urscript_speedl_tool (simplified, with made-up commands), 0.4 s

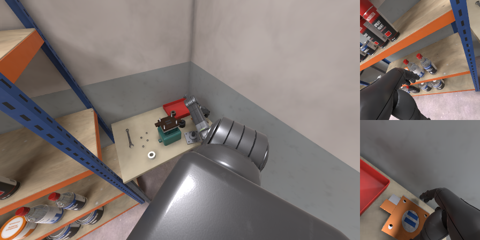R 153 654 627, 0 100 -1, 88 0 48, 96, tips 15 -12 123, 24 106 124, 6 106 125, -10 40 66, -22 39 59. L -394 573 -69, 0 100 0, 80 0 -60, 96, tips 15 12 123, 21 -106 124, 4 -106 125, -13 -107 122, -28 -104 102. Base. Head -58 47. Camera 716, 0 74 68, 100 0 0

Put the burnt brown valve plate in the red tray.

right: speedl(in_tool([-0.044, -0.090, -0.060, -0.01, 0.02, -0.54]), a=5)
right: rq_move(0)
right: set_thumb([0.000, 0.000, 0.000])
right: set_index([0.000, 0.000, 0.000])
right: set_middle([0.000, 0.000, 0.000])
right: set_ring([0.000, 0.000, 0.000])
right: set_little([0.000, 0.000, 0.000])
left: speedl(in_tool([0.000, 0.000, 0.000, 0.00, 0.00, 0.00]), a=5)
left: rq_move(0)
left: set_thumb([0.000, 0.000, 0.000])
left: set_index([0.000, 0.000, 0.000])
left: set_middle([0.000, 0.000, 0.000])
left: set_ring([0.000, 0.000, 0.000])
left: set_little([0.000, 0.000, 0.000])
set_base([0.000, 0.000, 0.000])
set_head([0.00, 0.00])
